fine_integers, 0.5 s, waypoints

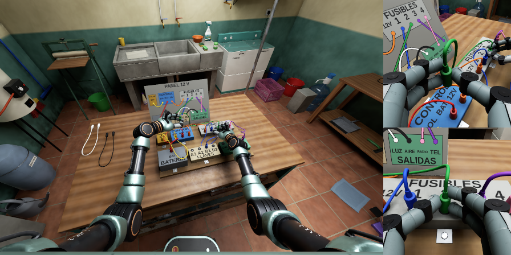R 730 -174 81, 88 22 -41, 27 -96 7, 5, tips 0 -15 145, 12 7 146, -12 8 146. L 679 65 207, 71 -60 -37, -67 -74 -9, 6, tips 0 12 145, 12 -11 146, -12 -12 146. Base. Head 0 48. Camera 129 1 747, 67 0 -74, 0 -100 0
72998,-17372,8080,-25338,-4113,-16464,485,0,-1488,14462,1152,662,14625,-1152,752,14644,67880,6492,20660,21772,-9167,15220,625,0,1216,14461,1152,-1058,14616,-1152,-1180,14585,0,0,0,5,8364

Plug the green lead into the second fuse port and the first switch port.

72771,-17437,8196,-25342,-4110,-16442,2729,0,-2336,14549,1152,2206,14660,-1151,2181,14625,68039,6444,20580,21783,-9169,15204,0,0,-466,13653,1152,427,13927,-1151,212,13984,7,10,-3,2,8367
